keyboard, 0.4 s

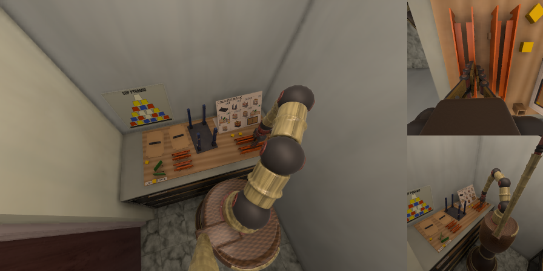R 414 998 537, 0 100 1, -26 -1 97, 2. Base. Camera 1054, 0 85 53, 100 0 0

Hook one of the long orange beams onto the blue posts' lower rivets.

> a15 r50 w7 e4 x2
